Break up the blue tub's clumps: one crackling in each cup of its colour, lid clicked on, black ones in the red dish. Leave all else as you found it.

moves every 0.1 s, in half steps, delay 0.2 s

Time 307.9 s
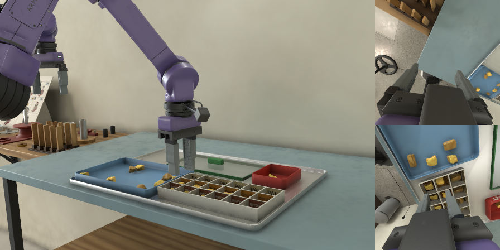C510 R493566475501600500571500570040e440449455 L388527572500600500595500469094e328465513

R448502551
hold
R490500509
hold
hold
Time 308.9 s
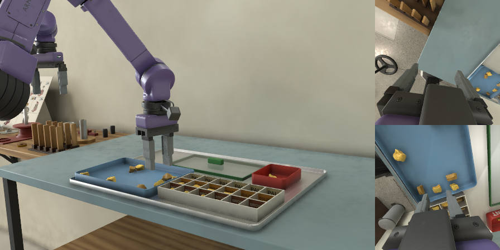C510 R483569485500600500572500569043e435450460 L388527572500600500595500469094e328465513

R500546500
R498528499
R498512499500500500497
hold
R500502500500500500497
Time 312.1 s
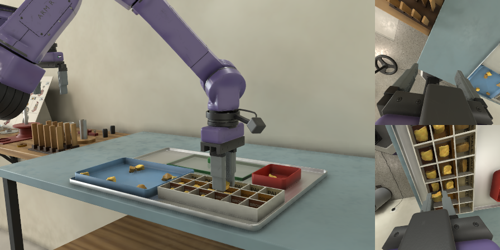C510 R522569447499600500559500581024e462457439 L388527572500600500595500469094e328465513

R507504494
hold
hold
hold
R500506500
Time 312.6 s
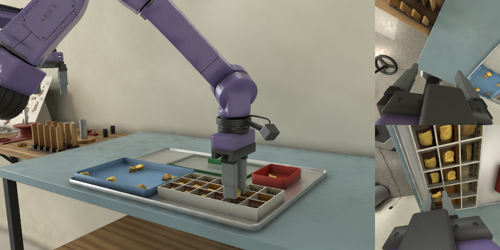C510 R525571444500600501559500581024e464459437 L388527572500600500595500469094e328465513

R500510500498500499508
R500512500
hold
R500502500500500500500
R497496501500502500500
R483476511500510500500
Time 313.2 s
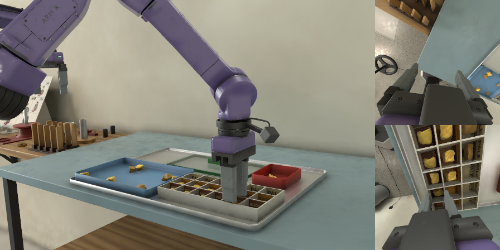C510 R525572444500600500559500581032e465459437 L388527572500600500595500469094e328465513

R465458523500518500500e456468524
R437456542500530500500e438458538
R411468558500540500500e427458551
R394484568500546500500e423462556
R388494573500548500500e419470559
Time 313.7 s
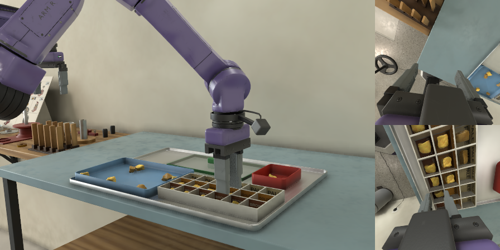C510 R519567449501600500567500574032e456454442 L388527572500600500595500469094e328465513

R388500574502548501500e416476556
R386500574501548503503
R384500573501548503500
R386500574499548502500
R385500576500548500500
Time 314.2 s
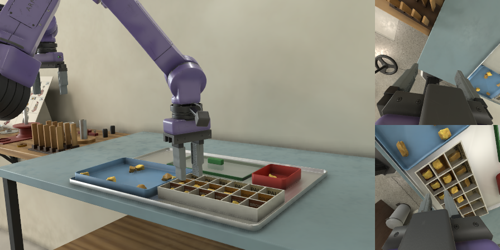C510 R497566464501600500588499548035e439448454 L388527572500600500595500469094e328465513

R385502576500548500500
R385500576502548501500e400502536
R386500574501548503500e398506531
R386500574501548503500e401508522
R386502574501548503500e419504505
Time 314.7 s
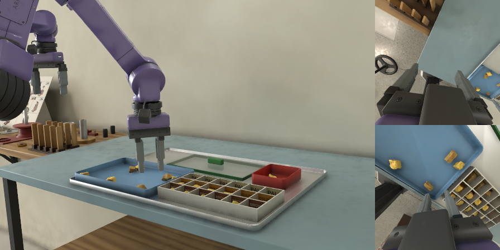C510 R474566479501600500599499516035e419448462 L388527572500600500595500469094e328465513

R396500569502540501500e443498491
R411500558502532501500e468494483
R442500540e487494484
R468498522501510503500
hold
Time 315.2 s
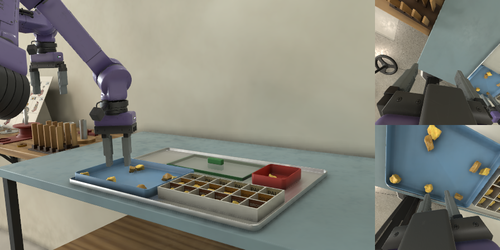C510 R454566492501600499599499488035e406448462 L388527572500600500595500469094e328465513

hold
R499500502
hold
R500514500500504500500
R500540500500514500500e538506519
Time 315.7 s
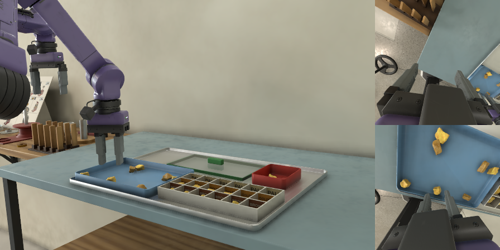C510 R451566494500600500599500485035e407448461 L388527572500600500595500469094e328465513

R500560500500518500500e550514532
R501566503e553518535
R502556501502506501497e539520532
R500538500502502501496e526514523
R498520499500500500497e515508512
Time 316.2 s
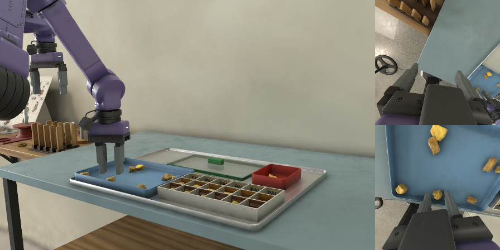C510 R451575494500600499597500477034e415450467 L388527572500600500595500469094e328465513

R498508499501500498500e507502505
R500502500501500498497
hold
R500500500500500500497
hold
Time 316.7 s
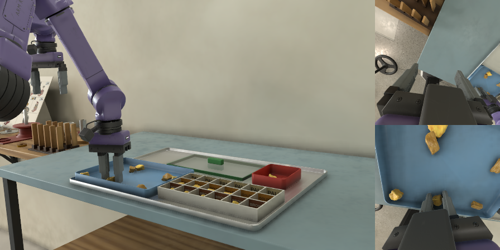C510 R451578494500600500597500477026e417451469 L388527572500600500595500469094e328465513

R500500500500500500497
hold
hold
R500500500500500500497
hold
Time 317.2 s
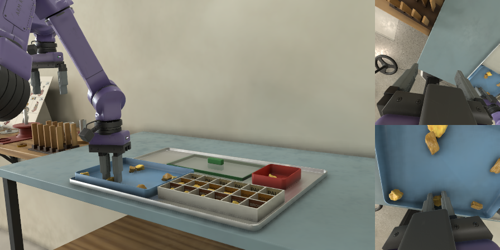C510 R451578494500600500597500477020e417451469 L388527572500600500595500469094e328465513

hold
R500486500
R500460500
R521440489500502500500
R557436470500506500500
R593450453500510500500
R621472442500514500500e559494486
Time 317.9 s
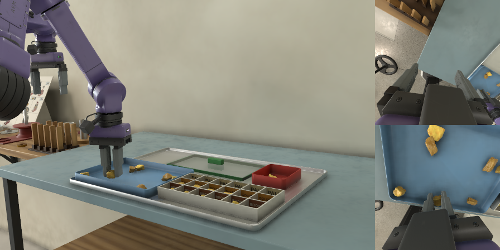C510 R454571493500600500597500476020e414448464 L388527572500600500595500469094e328465513

R634490436500518500500e576504497
R637498433498520499500
R636500432498520499500
R636500432498520499500
R636500431498520499500
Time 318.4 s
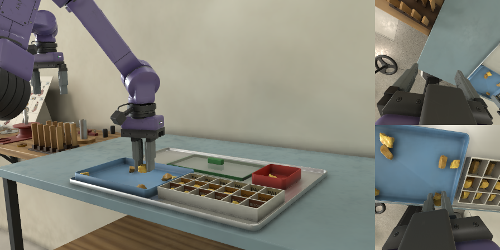C510 R479567481500600501594501465020e429448461 L388527572500600500595500469094e328465513

R638502431499520497500
R638502431499520497500e588534489
R638502431499520497500e587540486
R638502431498520499500e588546483
R638504431500520500500e590550479
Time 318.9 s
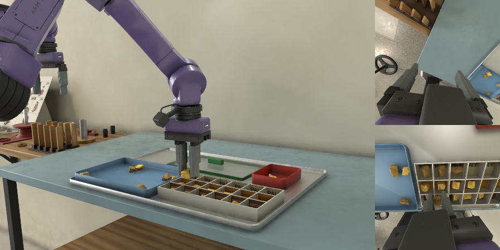C510 R507567467500600500588501452020e447454458 L388527572500600500595500469094e328465513

R625510437501518498500e584552477
R606518447501516498500
R575520462499510497500
R542514480
hold
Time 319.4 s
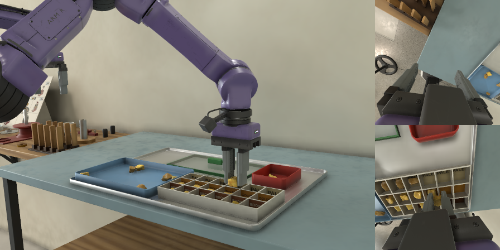C510 R529569456499600501582501443020e461462454 L388527572500600500595500469094e328465513

hold
hold
hold
R499508497
R499514497500500500508
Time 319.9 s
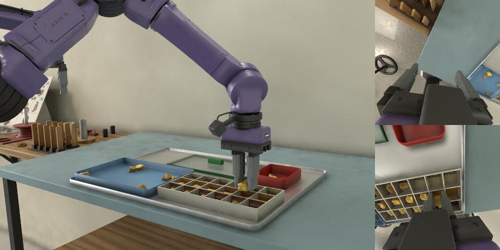C510 R532570454500600500581500442020e465465453 L388527572500600500595500469094e328465513

R499514497
R498508499
hold
R497496503
R486478514
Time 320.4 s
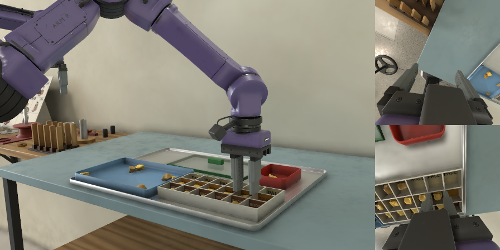C510 R532572454500600500581500442028e466466453 L388527572500600500595500469094e328465513

R471458530500502500500
R445456558
R421468583
R403484600500502500500
R397494606500502500503
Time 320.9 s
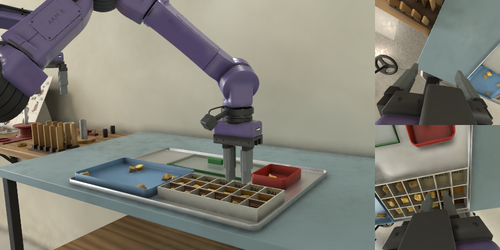C510 R525566462500600500581500441028e458461457 L388527572500600500595500469094e328465513

R396498608e420482552
R396500608e420488551
R396500608501502503500e421494549
R395500610501502503504e423496543
R395500610
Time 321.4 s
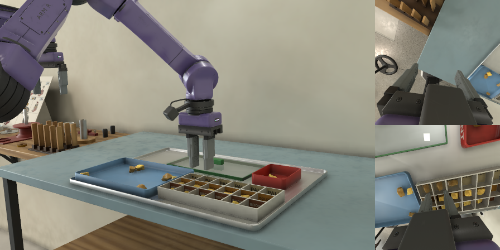C510 R505566484501600500580499440031e442457467 L388527572500600500595500469094e328465513

R395500610500502500500
R396500608500502500500
R396500608500504500504
R395500610
R396500608
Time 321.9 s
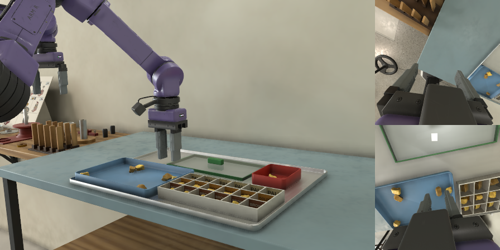C510 R484566506501600500579499439039e426457475 L388527572500600500595500469094e328465513

R407500597e464510514
R422500579e486502503
R450500551
hold
hold
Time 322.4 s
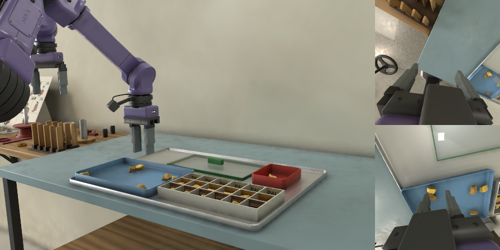C510 R466566524501600499578499438039e419459478 L388527572500600500595500469094e328465513

hold
hold
R500526500
R502552501
R502568501
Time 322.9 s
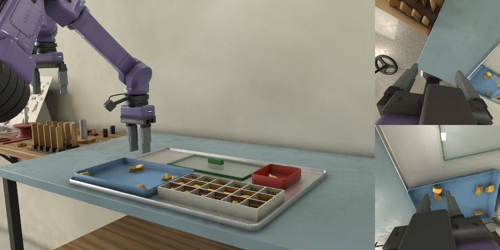C510 R466566525501600500578500438039e419459478 L388527572500600500595500469094e328465513

R502564501502502501497
R500548500
R501530498502500501497
R499514497500500500500
R500504500500500500497
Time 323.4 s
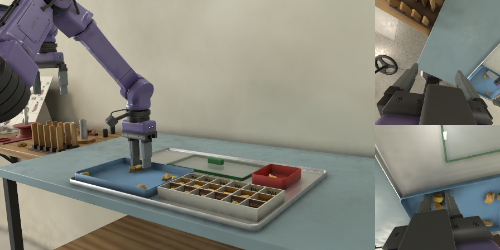C510 R466578526500600500578500437033e423464483 L388527572500600500595500469094e328465513

R500502500
R500500500500500500497
hold
R500500500500500500497
hold
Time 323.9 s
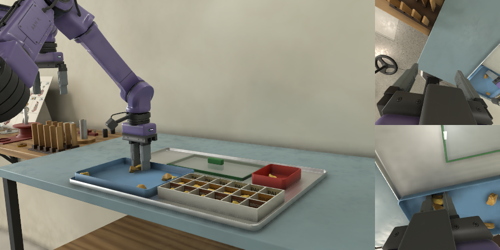C510 R466579526500600500578500437027e423465483 L388527572500600500595500469094e328465513

R500500500500500500497
hold
R500494500
R501472498500500500497
R505448493
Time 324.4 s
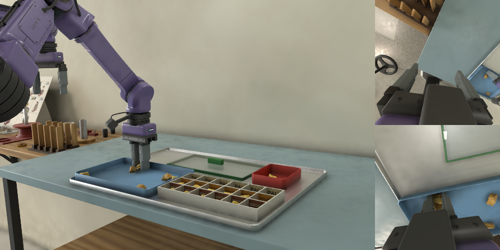C510 R466579526500600500578500437022e423465483 L388527572500600500595500469094e328465513

R526438467
R551442436
R572462408500498500500e532464457
R584480395
R588494388
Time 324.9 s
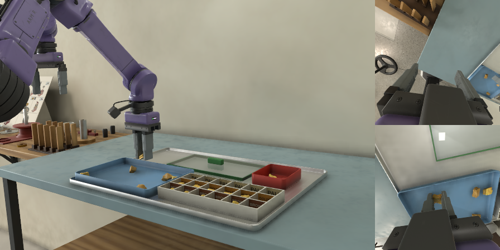C510 R472568518500600501578500438021e425458476 L388527572500600500595500469094e328465513

R590498389
R589500387498498499500
R591500387
R589500387
R591500387498498499500
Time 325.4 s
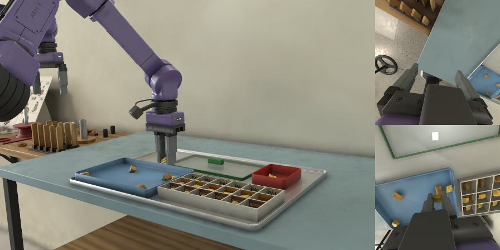C510 R490568495500600501579501439021e437454467 L388527572500600500595500469094e328465513

R591502387e562504456
R591500387500498500500e560508455
R591500387e561510453
R589500387500498500500e561514448
R591500387e561516447
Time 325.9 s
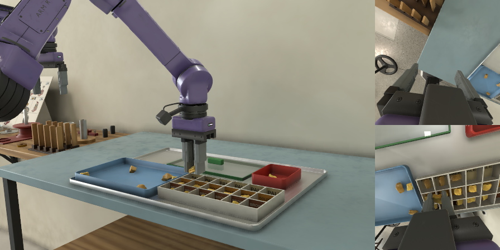C510 R508568472499600501580501440021e450455457 L388527572500600500595500469094e328465513

R591500387499498497500
R591502387
R588506390498498499500
R575514405
R561520425
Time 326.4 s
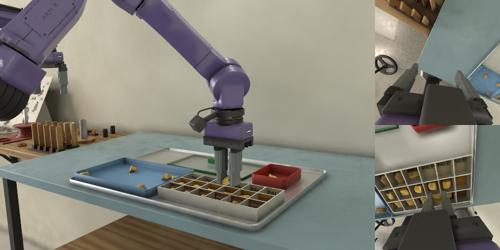C510 R526568450499600501581501441021e462459445 L388527572500600500595500469094e328465513

R538518452
hold
R505504491
R501500498
hold
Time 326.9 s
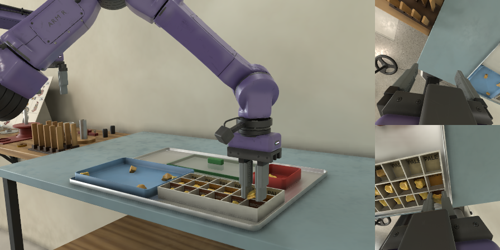C510 R534571439499600500581501441021e469464440 L388527572500600500595500469094e328465513

hold
R500506500
R500510500501500498508
R500510500
R500506500
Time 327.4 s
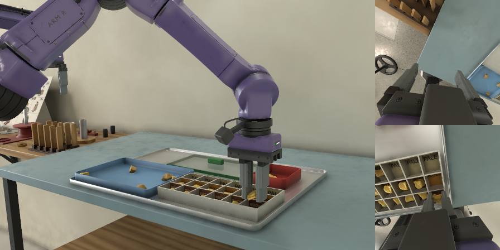C510 R534572439500600500581500441023e469464440 L388527572500600500595500469094e328465513

hold
R497498503500498500500
R486478514500494500500
R471458532500488500500
R445456558500482500500
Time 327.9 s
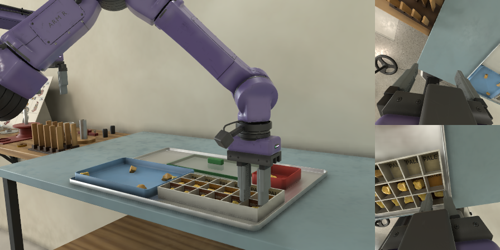C510 R534572440500600500581500442029e469464440 L388527572500600500595500469094e328465513

R421466583500476500500
R405482601500472500500
R398494608500472500500
R397498610499472502500
R397500610499472502500
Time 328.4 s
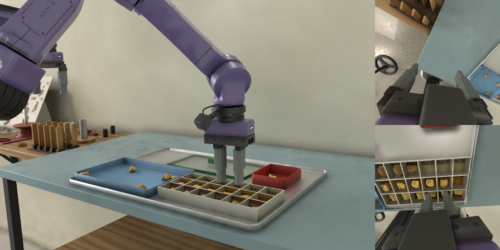C510 R519566456501600500590499456029e457455446 L388527572500600500595500469094e328465513

R397500610499470502500e438482544
R395500610500470500500e438486544
R395500610502470501500e438488543
R395500610502472501500e442492540
R395500610501472503500
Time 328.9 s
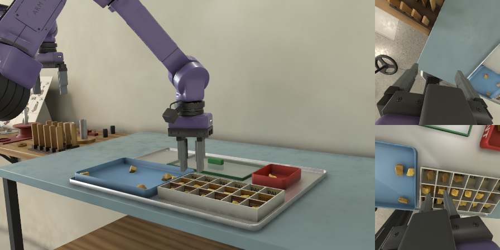C510 R499566478501600500597499475029e444451455 L388527572500600500595500469094e328465513

R396500612499472502500
R396500612499470502500
R396500612502470501500
R396500612502470501500
R398500608502472501500
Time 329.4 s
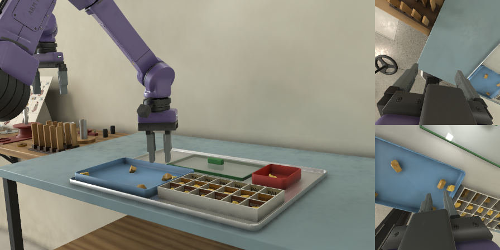C510 R478566501501600499600499495029e433451464 L388527572500600500595500469094e328465513

R409500598502476501500
R424500580502482501500
R451500554
hold
R492498510499498502500
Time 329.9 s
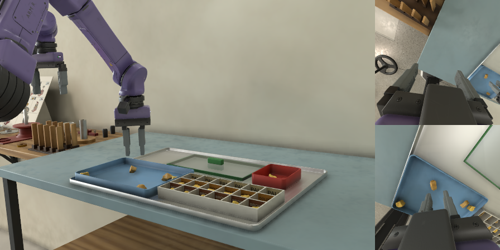C510 R462566519501600500600499510029e426453469 L388527572500600500595500469094e328465513

hold
hold
hold
hold
R501528498502510501504e498512516
R504554495502518501500e504524529
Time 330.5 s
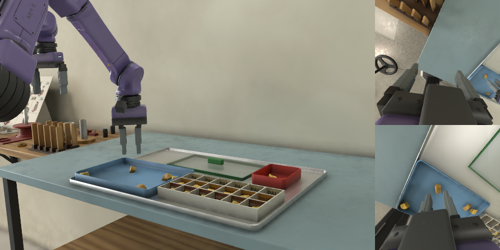C510 R460566521500600500599500511029e425454471 L388527572500600500595500469094e328465513

R504570495500518500500e510532536
R503566497500510500497
R503548499
R501530498501500498497
hold
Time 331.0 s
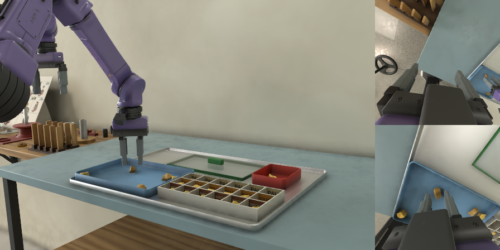C510 R461576520500600500600500503030e427459476 L388527572500600500595500469094e328465513

R498504499501500498497
hold
R500500500500500500497
hold
R500500500500500500497
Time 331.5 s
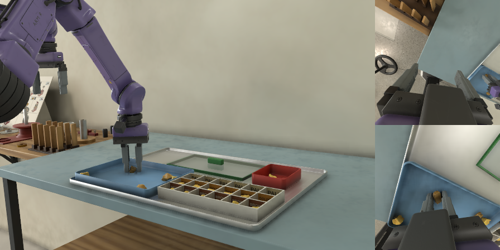C510 R461579520500600500600500503021e427460477 L388527572500600500595500469094e328465513

hold
R500500500500500500497
hold
R500496500
R500472500
